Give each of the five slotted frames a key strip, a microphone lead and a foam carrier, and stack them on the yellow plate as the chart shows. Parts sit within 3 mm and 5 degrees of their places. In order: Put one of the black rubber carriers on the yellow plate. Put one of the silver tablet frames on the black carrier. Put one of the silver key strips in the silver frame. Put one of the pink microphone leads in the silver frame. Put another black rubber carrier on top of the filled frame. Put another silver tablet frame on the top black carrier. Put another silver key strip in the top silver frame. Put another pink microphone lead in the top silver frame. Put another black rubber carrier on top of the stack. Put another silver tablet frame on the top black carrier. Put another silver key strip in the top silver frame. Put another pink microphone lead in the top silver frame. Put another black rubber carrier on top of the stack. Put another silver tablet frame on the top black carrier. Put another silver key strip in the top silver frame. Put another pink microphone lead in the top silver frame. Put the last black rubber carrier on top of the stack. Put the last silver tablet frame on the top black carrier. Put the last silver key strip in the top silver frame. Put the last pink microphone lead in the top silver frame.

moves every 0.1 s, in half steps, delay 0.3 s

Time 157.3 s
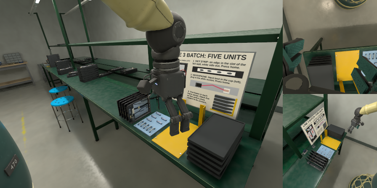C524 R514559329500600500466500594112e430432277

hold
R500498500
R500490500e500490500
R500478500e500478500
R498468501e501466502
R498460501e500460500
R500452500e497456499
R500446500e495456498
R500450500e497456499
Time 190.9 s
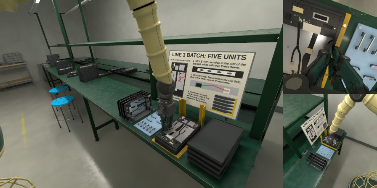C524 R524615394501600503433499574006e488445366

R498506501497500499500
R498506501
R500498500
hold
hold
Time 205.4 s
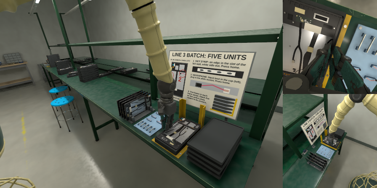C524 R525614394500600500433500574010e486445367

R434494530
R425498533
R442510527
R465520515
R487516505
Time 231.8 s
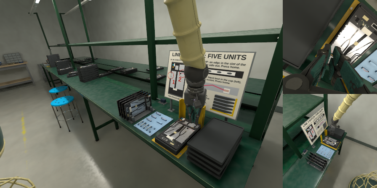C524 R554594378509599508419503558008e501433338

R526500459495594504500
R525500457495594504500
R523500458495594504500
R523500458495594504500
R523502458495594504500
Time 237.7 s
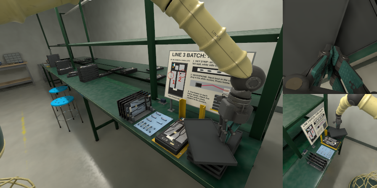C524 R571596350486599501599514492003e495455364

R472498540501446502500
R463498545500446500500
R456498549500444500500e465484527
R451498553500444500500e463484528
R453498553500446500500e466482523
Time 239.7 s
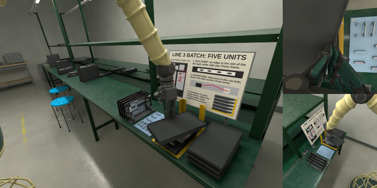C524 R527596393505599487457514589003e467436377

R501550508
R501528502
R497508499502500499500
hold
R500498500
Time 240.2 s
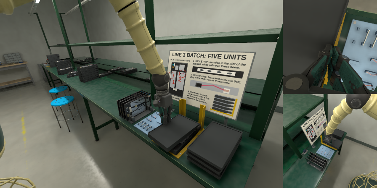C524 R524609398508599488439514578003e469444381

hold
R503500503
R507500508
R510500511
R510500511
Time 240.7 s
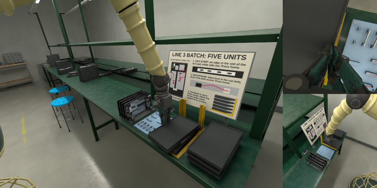C524 R524609398508599489439514578003e470444380

R508500510
R505498509499498498500
R507498508499496498500
R513500506500494500500
R518500504500490500500
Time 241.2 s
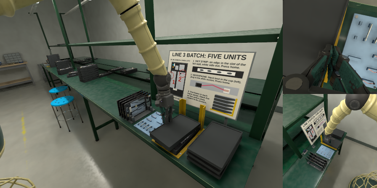C524 R526609400508599489439514578003e471446381

R518500502500490500500
R509502501500494500500
hold
hold
hold
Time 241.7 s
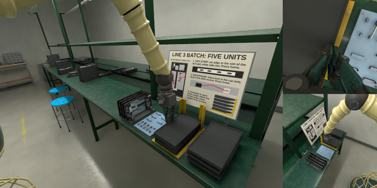C524 R530609402509599489434514574003e472447380

R500500500
hold
R500500500500500500514
R500498500500500500503
hold
R498490501
R498484501
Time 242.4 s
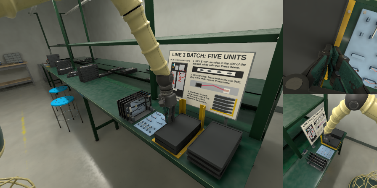C524 R530610402509599489434514574006e473448380

R500486500
hold
hold
hold
R484488514503500501504
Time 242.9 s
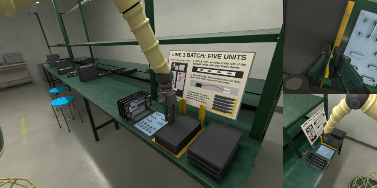C524 R530607402509599489434514574008e472446380

R468476530506500504500
R459472535515500514500
R457474534525500523500e567466425
R454474533532500531500e591472402
R450472539538500535500e604482385
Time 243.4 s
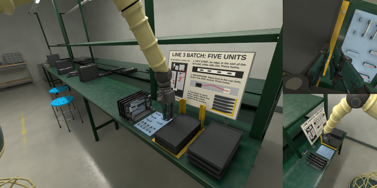C524 R527605405508599491434512574012e471443379

R443468543543500538500e611500376
R441468544544500540500e609518375
R444472541544500540500e606540380
R448478538544500540500e599560389
R451486536544500542500e596586394
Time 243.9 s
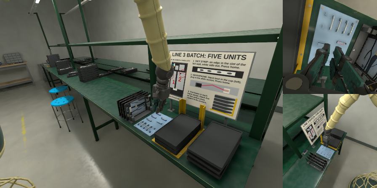C524 R515599414485597517435477572012e493437355

R453494536546500541500e596614392
R456500532546502539500
R461506528544502540500
R465508527544500540500
R464508525542500536500
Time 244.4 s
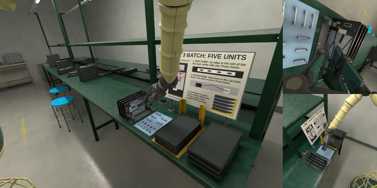C524 R499594426451569553453428551012e517455328

R470508523537502532500
R475506519530502525500
R478508516522502520500
R481508517515502514500
R487506511509502507500
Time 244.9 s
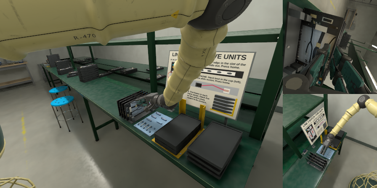C524 R489596433435528571481404521012e529490313

hold
hold
hold
R498500501
R495498504
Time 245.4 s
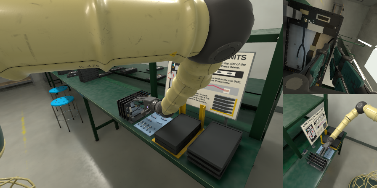C524 R486597437434512574492401509012e529502312

R494498506
R492498507500498500500
R492498507
R492498507
R492498507
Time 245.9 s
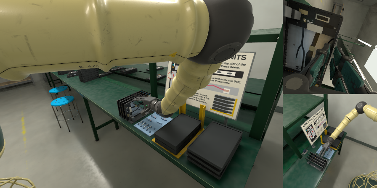C524 R485597437434512574492401509012e529502313

R492500507
R493500509
R493500509
R492500507
R492500507
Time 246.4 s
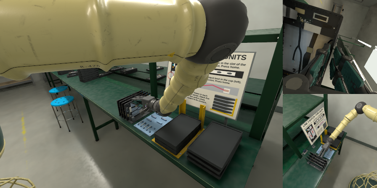C524 R483597439433512574492401509012e529502315

R500498500
hold
hold
hold
hold
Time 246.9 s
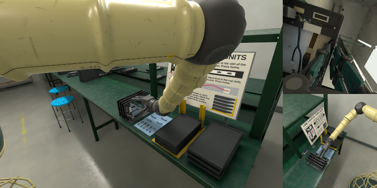C524 R483597440433512574492401509012e529502315

hold
R498500501
R496500501500500500488
hold
hold
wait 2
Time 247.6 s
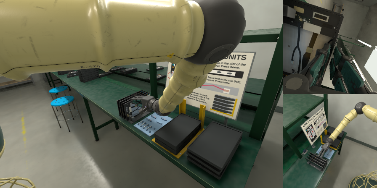C524 R483597440433512574492401509009e529503315

hold
R498474501
R496446501
R498428501499500498500
R499430496496500495500
R505458485486498486500
R512490474475498477500
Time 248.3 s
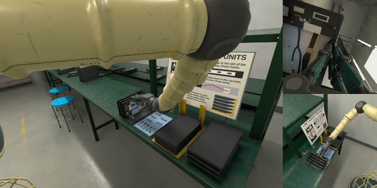C524 R482593440434512574492401509006e529499314

R517508469469500471500
R518512466465500468500
R517512464463500466500e462374543
R519512464462500465500e449372560
R519514464462500465500e436374576
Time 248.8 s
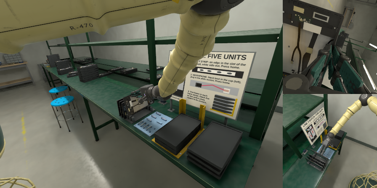C524 R485583435437533570478406525006e529479310

R519514464462498465500
R521514463462498465500
R521514463463500466500
R521512463464500464500e389416607
R521512463462500465500e384432609
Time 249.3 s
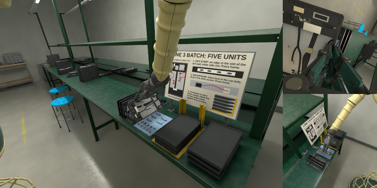C524 R490587425453571553452429552006e515448326

R521512463462500465500e377448613
R523514462462500465500e369464616
R525516457463500466500e368482614
R531520449465500468500e382500603
R546528437474500475500e435518568
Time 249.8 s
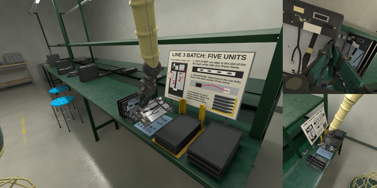C524 R496590415479594526437467570006e488427352

R557538427484500484500
R564544422
R562542429
R559536458
R557528488
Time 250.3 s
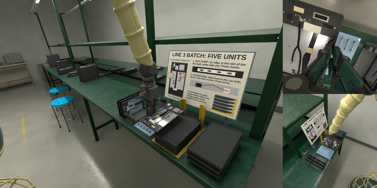C524 R507596400502600501433501575006e469428370

R544520516
R530510530
R514502521
hold
R500498500
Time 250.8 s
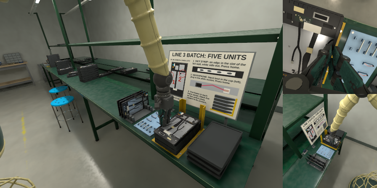C524 R522605392502600500433501574006e481437367

hold
hold
R497502497
R494504494
R494504494
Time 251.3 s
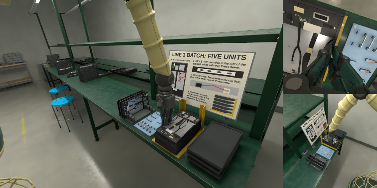C524 R524606395503600500433502575006e481438368

R497504497
R497504499
R499504496500498500500
hold
R499504496501500502500
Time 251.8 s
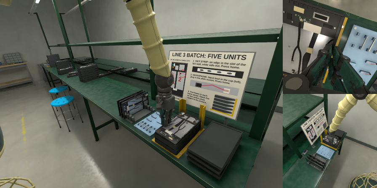C524 R524607394503600500433502575006e482439368

R499506498
R500506500499500503500
R501504502
R500498500
hold
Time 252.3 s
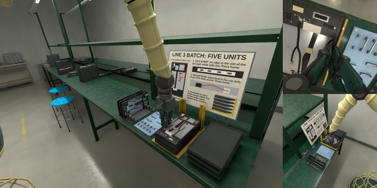C524 R523608393502600500433501574006e483440367

R500498500
hold
hold
hold
hold
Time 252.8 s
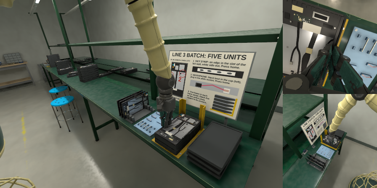C524 R524609393501600499433501574006e483441367

R501492502502500499500
R499486503504500501500
R499484503507500502500
R501488502507500502500
hold
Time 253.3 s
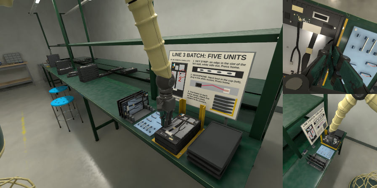C524 R524608393501600500433501574006e484440367

hold
hold
hold
hold
hold
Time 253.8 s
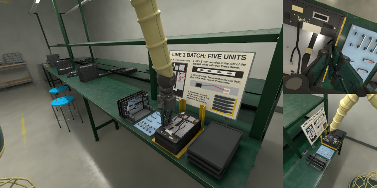C524 R524606394499600504433497574006e487438362

hold
R499498498
hold
hold
hold
R498500501
